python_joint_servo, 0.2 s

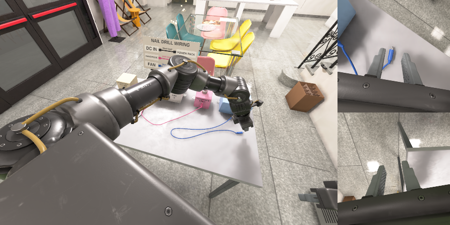R joints 110 48 -123 132 -61 -10 -41, 428 -292 973, 15 9 -98, -50 87 0, 32. L joints 83 1 -106 62 -43 -5 -79, 664 -53 898, 32 -38 -87, -77 -64 0, 32. Torso joints 784. Camera 112 44 1475, 52 37 -77, 58 -81 0
right.servo_j([1.912, 0.842, -2.152, 2.305, -1.066, -0.177, -0.719])
right.gripper.move(0.032)
left.servo_j([1.451, 0.024, -1.851, 1.087, -0.754, -0.087, -1.376])
left.gripper.move(0.032)
torso.move(0.784)

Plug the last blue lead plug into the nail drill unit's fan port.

right.servo_j([1.912, 0.843, -2.152, 2.305, -1.066, -0.177, -0.719])
left.servo_j([1.383, -0.004, -1.883, 1.004, -0.692, -0.084, -1.426])
